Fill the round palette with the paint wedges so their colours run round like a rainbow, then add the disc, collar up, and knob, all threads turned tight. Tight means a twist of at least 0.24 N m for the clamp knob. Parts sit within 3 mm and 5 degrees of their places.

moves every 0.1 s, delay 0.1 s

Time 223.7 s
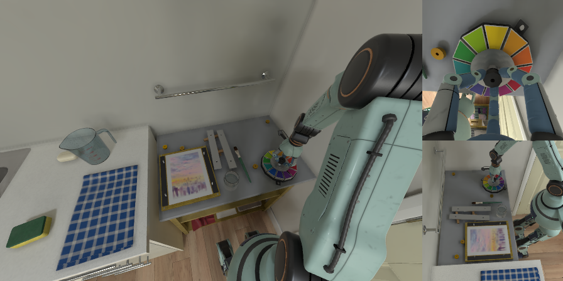C551 R589661342500600499597500478027t500479646i521509646m485513645e566528297

R499499502
R499499502500501500500i473492486m514479488
hold
Rm514478488
R499499502500503500500
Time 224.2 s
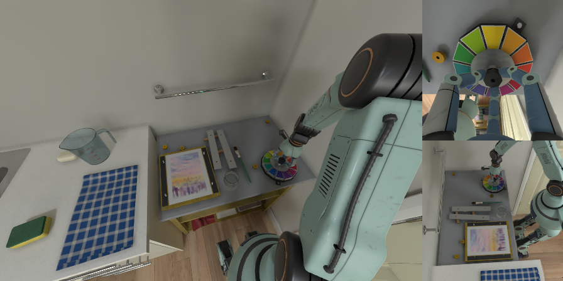C551 R589661342500600500597500475026t500479646i521509646m485513645e566528297

R499499502500520500500i473492486m513477488
R499499502500537500500
R499499502500545500500t501518492i473493486m513476487
R500499502501544500500
R500499502501529500500t501518492i471496486m511473487
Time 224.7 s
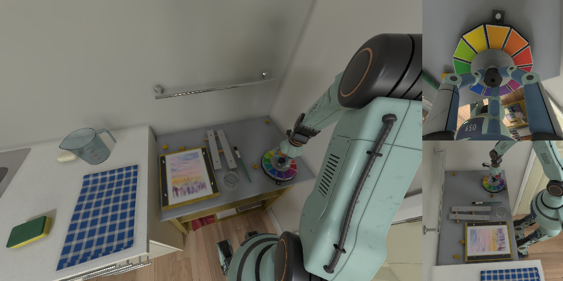C551 R589661342500600499572500430027t500479646i522507646m486515645e566528297

R500499502500512500500
Rt501518492i469500486m509471487
hold
Rt501514494i476497489m509478490
Rt500505498i492499498m504494498
Rt500499500i501500500m499500500
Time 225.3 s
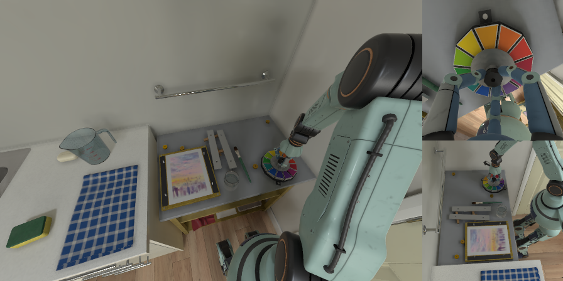C551 R589661342499600500560500420027t500479646i523506646m488516645e566528297

Rt500497500i502502500m497501500
Rt500495500i504503500m495501500
Rt500487500i509509500m486504500
R500500500t500489500i506509500m482502500
Rt500493500i503507500m485499500
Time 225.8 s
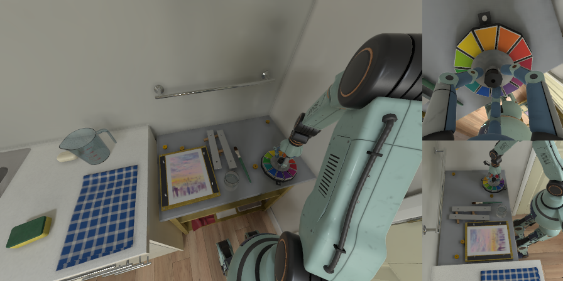C551 R589660343500600500558500419044t500469646i529511646m480520646e566528297

Ri500504500m493497501
Rm499497501
hold
hold
R500489500
R499476499
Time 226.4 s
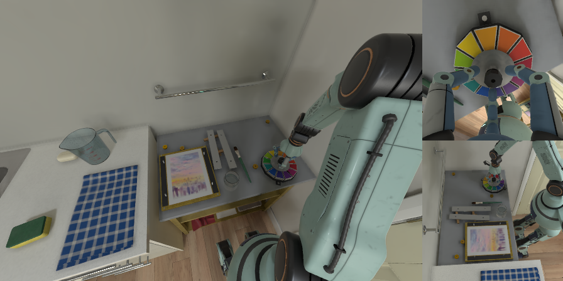C551 R589660343500600500558500419053t500465646i530517646m470518647e566528297

R494462496
R489454493
R488459492
R490472493
R494486497
